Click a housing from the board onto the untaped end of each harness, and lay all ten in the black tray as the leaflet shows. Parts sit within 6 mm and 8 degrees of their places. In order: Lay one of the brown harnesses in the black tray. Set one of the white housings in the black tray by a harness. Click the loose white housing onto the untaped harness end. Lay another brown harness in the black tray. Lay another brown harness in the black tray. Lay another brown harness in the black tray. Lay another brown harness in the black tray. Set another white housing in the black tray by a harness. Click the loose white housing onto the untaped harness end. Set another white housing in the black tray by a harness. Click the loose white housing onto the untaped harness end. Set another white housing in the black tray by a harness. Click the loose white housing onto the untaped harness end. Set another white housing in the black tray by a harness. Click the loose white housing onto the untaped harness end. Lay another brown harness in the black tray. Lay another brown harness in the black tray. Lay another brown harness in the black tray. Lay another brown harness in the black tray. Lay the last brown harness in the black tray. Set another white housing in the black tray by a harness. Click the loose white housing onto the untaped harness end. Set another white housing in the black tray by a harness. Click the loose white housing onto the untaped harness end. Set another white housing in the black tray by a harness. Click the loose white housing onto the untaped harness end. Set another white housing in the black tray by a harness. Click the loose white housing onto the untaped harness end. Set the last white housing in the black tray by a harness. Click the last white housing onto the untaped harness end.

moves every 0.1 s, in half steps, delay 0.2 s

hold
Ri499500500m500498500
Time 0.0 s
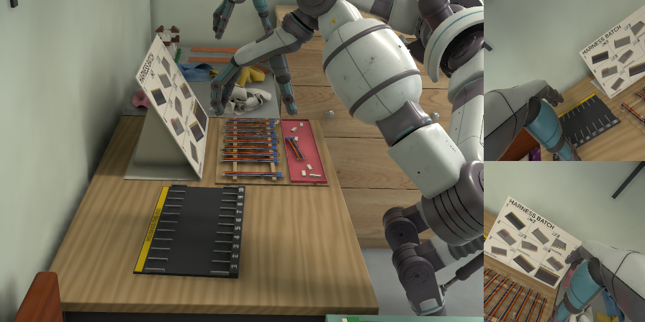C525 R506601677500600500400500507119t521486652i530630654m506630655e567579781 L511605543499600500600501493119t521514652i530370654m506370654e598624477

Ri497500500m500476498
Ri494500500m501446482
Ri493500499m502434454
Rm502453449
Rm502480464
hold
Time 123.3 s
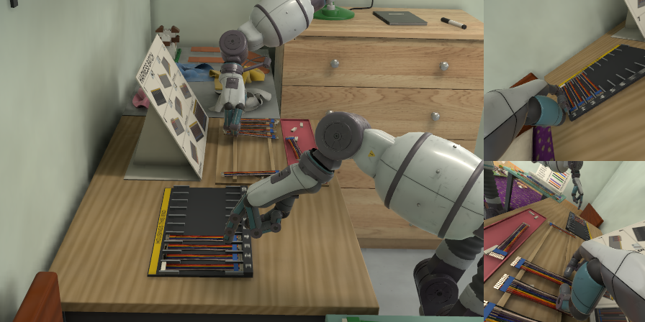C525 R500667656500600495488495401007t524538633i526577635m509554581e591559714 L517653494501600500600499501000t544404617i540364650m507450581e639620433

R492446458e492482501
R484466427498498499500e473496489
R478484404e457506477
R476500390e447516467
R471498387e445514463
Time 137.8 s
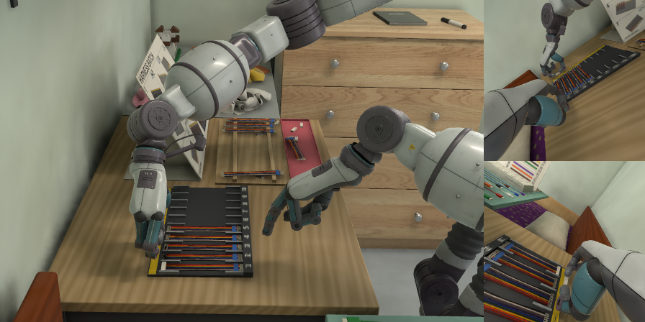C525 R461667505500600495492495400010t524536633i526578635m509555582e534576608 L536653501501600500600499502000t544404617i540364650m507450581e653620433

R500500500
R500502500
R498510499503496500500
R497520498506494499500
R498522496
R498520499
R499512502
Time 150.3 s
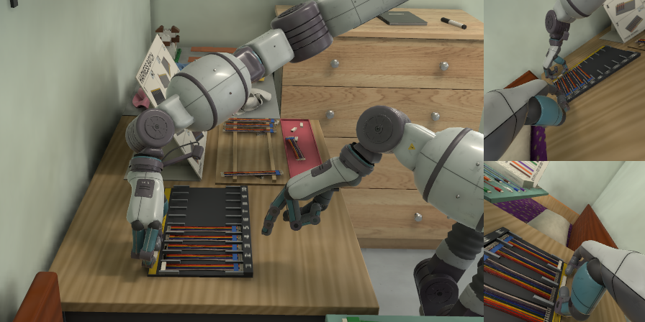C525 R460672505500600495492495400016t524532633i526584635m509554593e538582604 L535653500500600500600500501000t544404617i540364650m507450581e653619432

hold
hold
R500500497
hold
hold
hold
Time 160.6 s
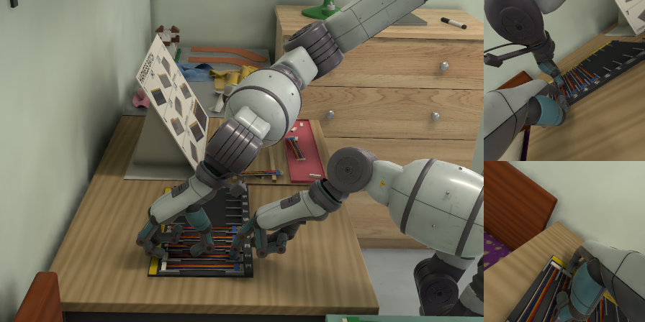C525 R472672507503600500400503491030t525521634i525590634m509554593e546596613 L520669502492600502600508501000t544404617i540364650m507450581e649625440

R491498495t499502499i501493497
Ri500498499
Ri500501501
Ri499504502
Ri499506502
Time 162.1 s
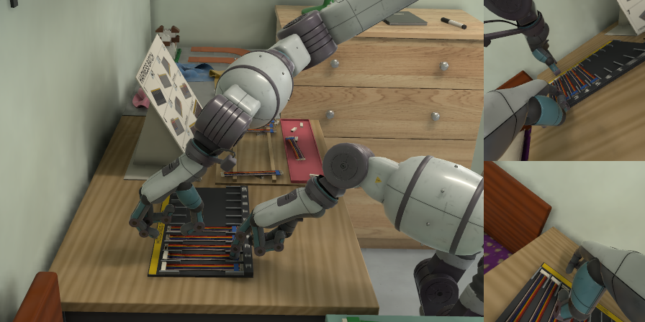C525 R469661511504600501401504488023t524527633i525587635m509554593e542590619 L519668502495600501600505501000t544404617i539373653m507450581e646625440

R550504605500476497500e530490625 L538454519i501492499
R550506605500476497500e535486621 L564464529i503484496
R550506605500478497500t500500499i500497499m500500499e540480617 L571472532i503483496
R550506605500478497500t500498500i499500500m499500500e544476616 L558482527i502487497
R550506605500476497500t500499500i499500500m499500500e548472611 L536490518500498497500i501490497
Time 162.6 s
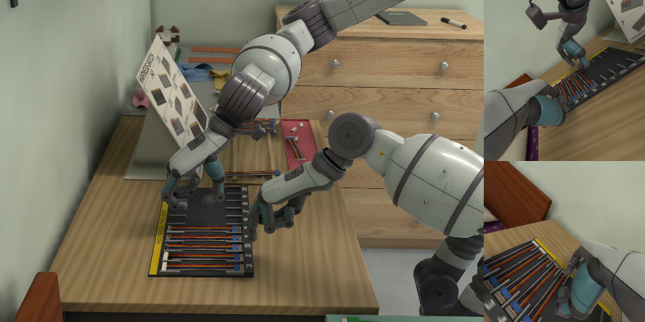C525 R480659536503600501405503468017t524532633i526584635m509554593e548588651 L526656505500600500600500501000t544404617i538381655m507450581e645625439

R547510605500476497500t500504499i500497499m500500498e551470608 L520498510
R547508605498478499500t500502500i500501500m501500500e553464605 L511502506
R549506604498478499500e557458600 L508504503
R550504605500478497500
R547504605500476497500
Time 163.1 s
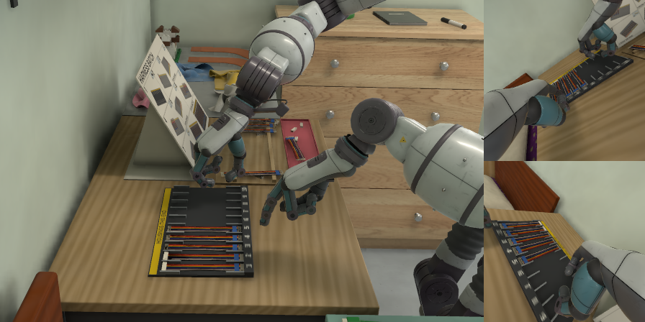C525 R492659563502600502413503450014t524534633i526581634m508554591e561581679 L535653510500600500600500502000t544404617i540365650m507450581e649625440

R547508605500476497500
R547506605498478499500e561442578 L500502500
R547504605498478499500
R547502605498478499500
R549504606498478496500
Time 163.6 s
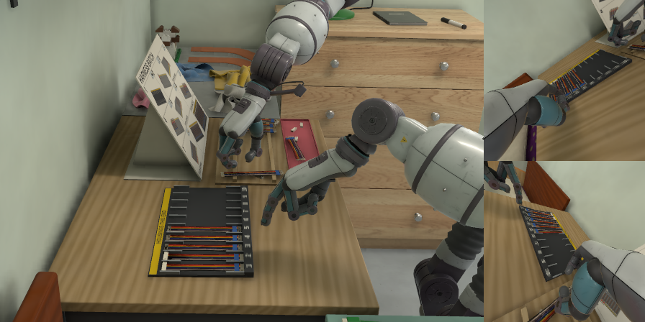C525 R504660590501600502425502434015t524533633i526584635m509554592e577568702 L535653510501600500600499502000t544404617i540364650m507450581e650625440

R547502605498478496500
R546502604500478497500
R546504604498476499500
R546504607498476499500
R546504607498478499500
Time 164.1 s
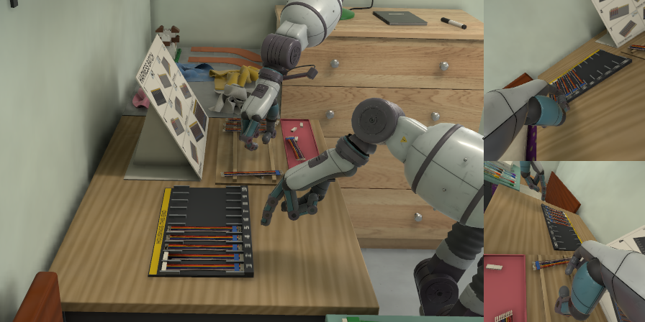C525 R517659617501600502440502420015t524533633i526584635m509554592e594553717 L535653510501600500600499502000t544404617i540364650m507450581e650625440

R546502607500478497500
R545502606500478497500
R545502606498478499500e560472521
R546504607498478499500
R545502606500478500500
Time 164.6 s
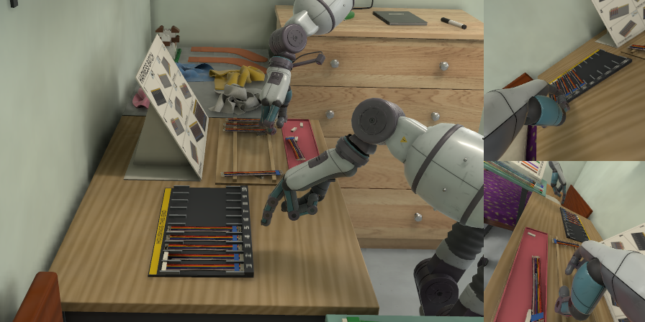C525 R529659644500600501458501409015t524533633i526584635m509554592e612543726 L535653510501600500600499502000t544404617i540364650m507450581e650625440

R546502607501476498500
R546502604500476497500
R544506600500478497500
R537512587498482499500
R523522556
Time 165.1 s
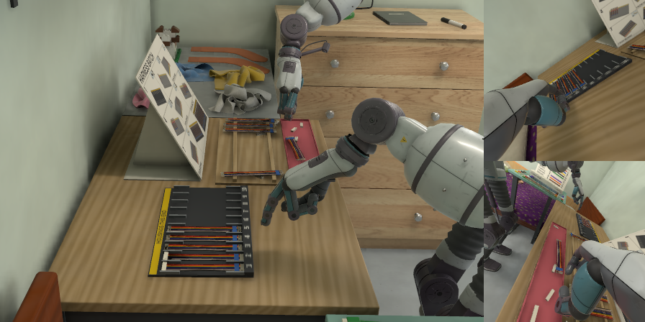C525 R541659671500600500477500403015t524533633i526584635m509554592e626537730 L535653510501600500600499502000t544404617i540364650m507450581e650625440

R510526526501496498500
R503520510
R501512506501498498500
hold
R502504501
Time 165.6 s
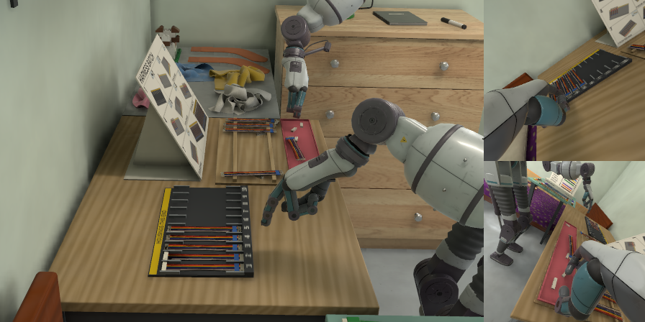C525 R546664683500600500486500401015t524533633i526584635m509554592e628537730 L535653510501600500600499502000t544404617i540364650m507450581e650625440

hold
hold
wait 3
R503502500
hold
hold
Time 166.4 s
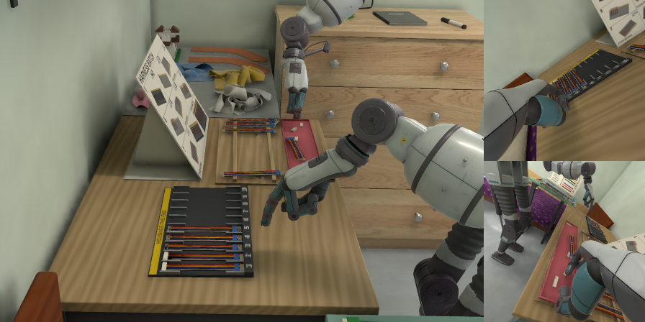C525 R546664684501600500486500401015t524533633i526584635m509554592e627537730 L535653510501600500600499502000t544404617i540364650m507450581e649625440

hold
R500482497500508500500
R498466493500520500500
R495470484500540500500
R492488474500558500500
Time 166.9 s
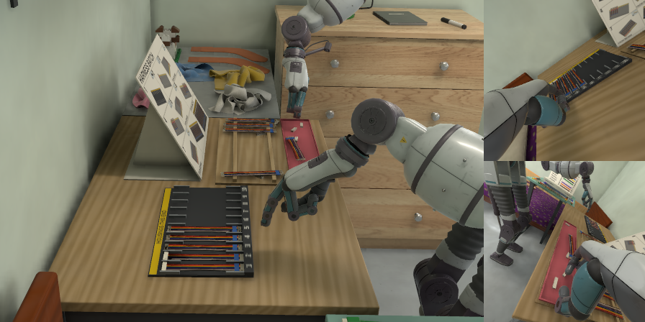C525 R546661683501600500480500402015t524533633i526584635m509554592e630535730 L535653510501600500600499502000t544404617i540364650m507450581e649625440

R492498474499564502500
R493500477500562503500
R495500484500554503500
R497500488500540503500
R499500492499528502500
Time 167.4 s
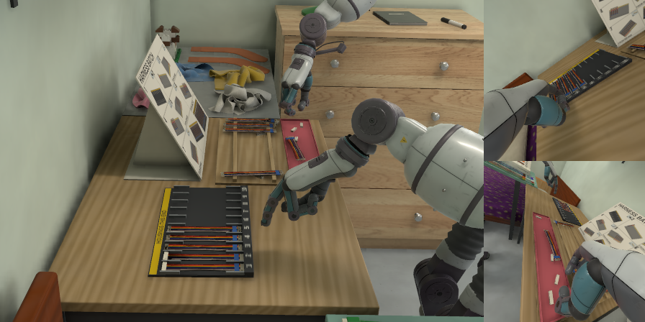C525 R544660678501600500437500422015t524533633i526584635m509554592e636532731 L535653510501600500600499502000t544404617i540364650m507450581e650625440

R499500494499522502500
R501500496500522503500
R501500496502522501500
R499500494500522500500
R499500494500522500500
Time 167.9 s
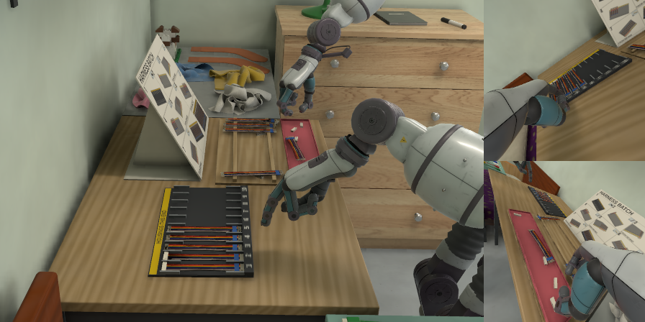C525 R544660676500600500420500440015t524533633i526584635m509554592e639530731 L535653510501600500600499502000t544404617i540364650m507450581e650625440

R501500498500522500500
R503500500499524502500
R503500500499524502500
R503500500502524501500
R501500498502522501500
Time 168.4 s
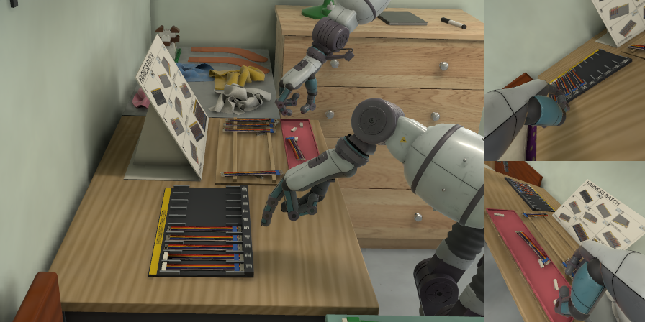C525 R545660675499600499409499459015t524533633i526584635m509554592e641529731 L535653510501600500600499502000t544404617i540364650m507450581e650625440

R500500500500524500500
R504500501500536500500
R506500505502548501500
R508498506502558501500
R508498506502566501500
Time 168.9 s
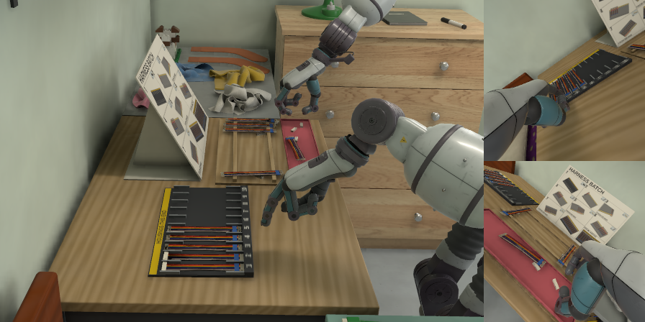C525 R545660676499600499402499483015t524533633i526584635m509554592e641530731 L535653510501600500600499502000t544404617i540364650m507450581e650625440

R509500505502574501500
R511502506503578502500
R512502507504578501500
R512502507504576498500e442532493
R511502506504576498500e432534490
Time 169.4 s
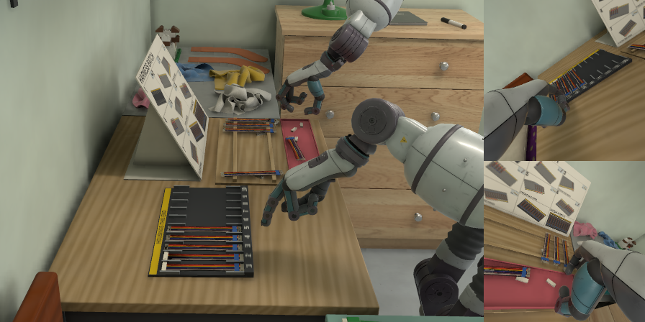C525 R547660677497600500410497544015t524533633i526584635m509554592e637533731 L535653510501600500600499502000t544404617i540364650m507450581e650625440

R509500505504578498500e427536486
R514504505505578496500e428538485
R511502506505578496500e431538482
R511504506504576495500e435536480
R512506504504574495500e441530482
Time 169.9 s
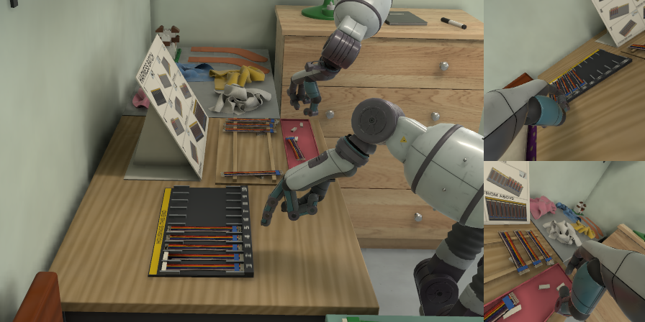C525 R550659679497600503459496591015t524533633i526584635m509554592e622541729 L535653510501600500600499502000t544404617i540364650m507450581e650625440

R511510506504566495500e449524484
R506520502502544497500
R504528501501522496500
R504524501501508496500
R503514500500504497500
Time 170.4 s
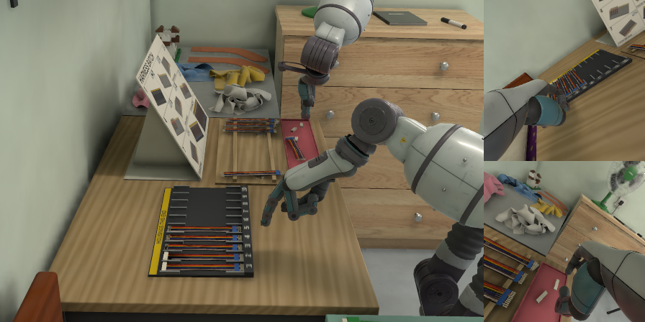C525 R552662681500600505511495599015t524533633i526584635m509554592e610548725 L535653510501600500600499502000t544404617i540364650m507450581e650625440

R500506500
hold
hold
R492512507500502500500
R486524512
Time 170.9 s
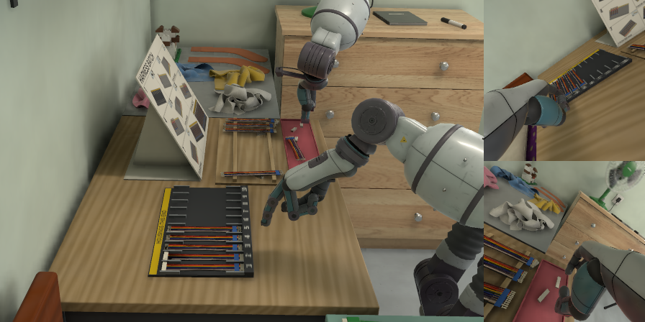C525 R552665681501600505513495599015t524533633i526584635m509554592e607550723 L535653510501600500600499502000t544404617i540364650m507450581e650625440

R487532510
R495530504
R499520502
R500510500
hold
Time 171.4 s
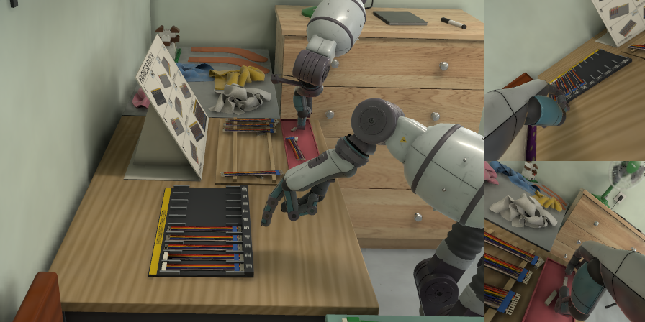C525 R550671682502600505514495599015t524533633i526584635m509554592e605553722 L535653510501600500600499502000t544404617i540364650m507450581e650625440

hold
Rt500500501i500499501
Rt499504501i500496501
hold
Rt500504500i501495500
Ri500495500
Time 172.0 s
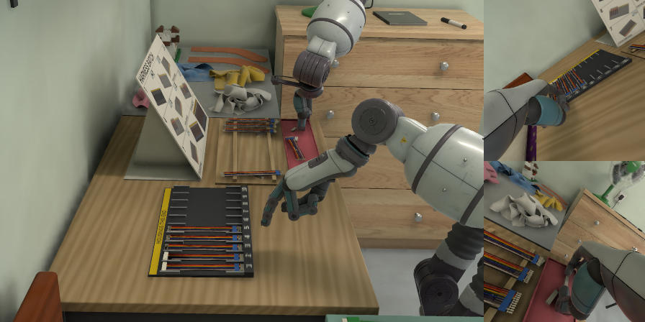C525 R550672682501600505514495599012t524535633i526582636m509554592e605553722 L535653510501600500600499502000t544404617i540364650m507450581e650625440

Rt500498499i500499499
Rt500500499i500497498m500500497
R500504500m500499496
Rt501502499
Rt501503500m500500496
Ri500497500m500500496
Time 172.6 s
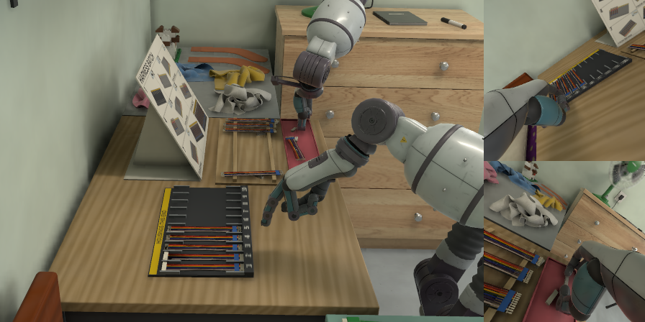C525 R550672682501600505514495599010t524536632i526579635m509554589e605553722 L535653510501600500600499502000t544404617i540364650m507450581e650625440

Rm500500496
Rt500502500m500500496
hold
R500500500
R500496500m500501498
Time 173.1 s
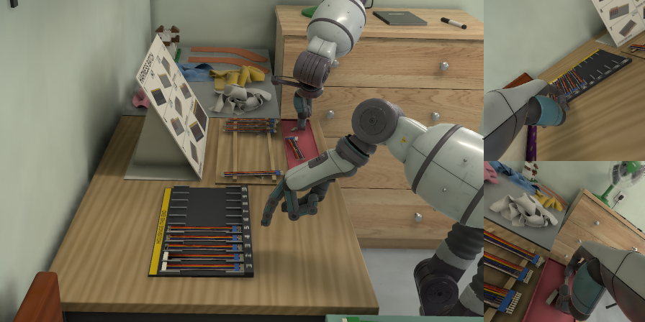C525 R550672682501600505514495599010t524536633i526579635m509554583e605553722 L535653510501600500600499502000t544404617i540364650m507450581e650625440

R500482500t500503499i501496498
R498466499
R495444494500496500500
R489434481500490500500
R474444452500474500500e484486498
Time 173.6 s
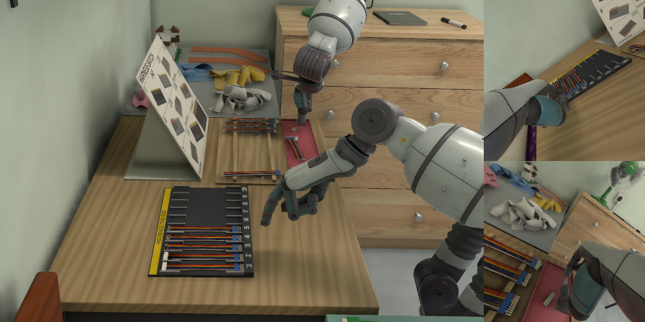C525 R550667682501600505514495599010t524536633i526578635m509555581e607552723 L535653510501600500600499502000t544404617i540364650m507450581e650625440

R460460424501458498500e460500487
R450470405500450500500e449510481
R448470404500450500500
R451472406500448500500
R451470406499448502500
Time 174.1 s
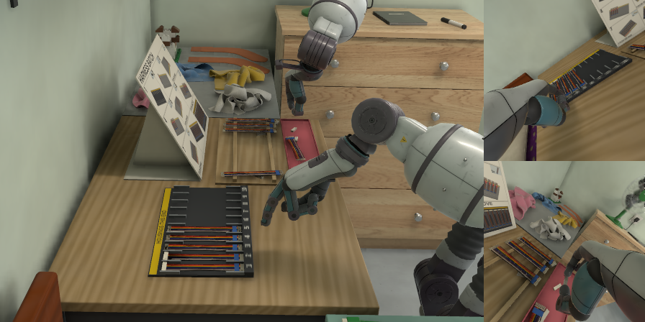C525 R541654666500600505483495598010t524536633i527578635m509555581e602549722 L535653510501600500600499502000t544404617i540364650m507450581e650625440

R451470406497448500500e452500478
R450470405497448500500e450496476
R450472408499450502500e451494475
R451472406499450502500e454494474 L500500500
R450472405497448500500e454492474
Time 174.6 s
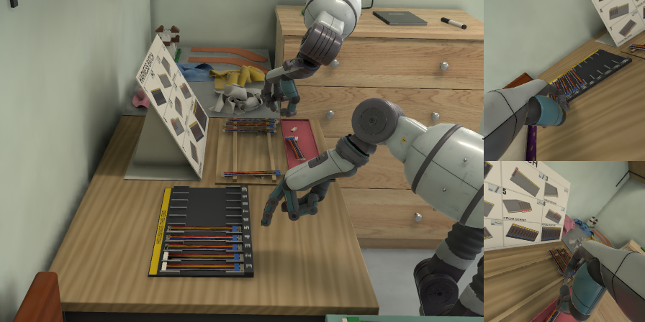C525 R528646641498600505441495580010t524536633i527578635m509555581e589551715 L535653510501600500600499502000t544404617i540364650m507450581e650625440

R451474406497448500500e456492476
R450476405497448500500e455492473
R448478404497448500500e455488473
R448486404497446500500e455488470
R448492404497446500500e456490468
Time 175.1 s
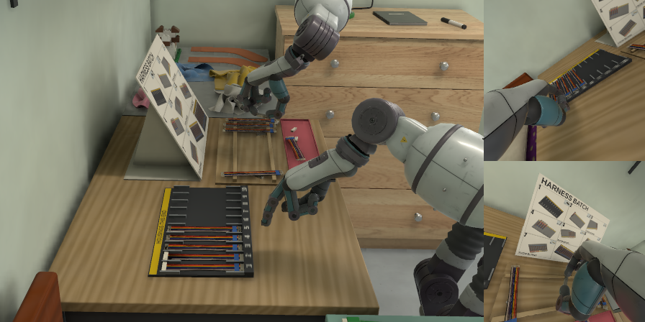C525 R514639614496600503409495541010t524536633i527578635m509555581e573549706 L535653510501600500600499502000t544404617i540364650m507450581e650625440

R448496404496446502500e456490466
R446500403496446502500e454490462
R448508404497446500500e453492459
R445510404497448500500e452492455
R447516405496448499500e451492449
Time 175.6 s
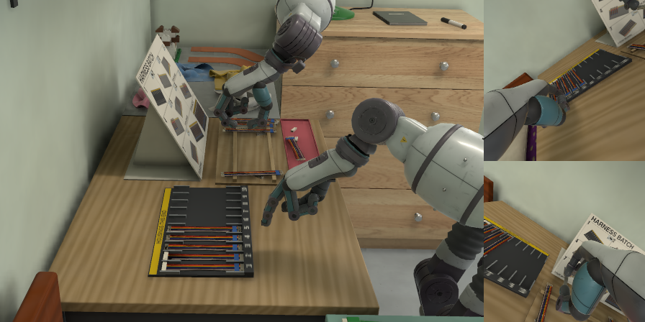C525 R502638591495600501400495498010t524536633i527578635m509555581e562547698 L535653510501600500600499502000t544404617i540364650m507450581e650625440

R448520404496448499500e449492445
R448524407494448501500e447490438
R448528407494448501500
R448530407497448500500
R448530407497448500500e438472404
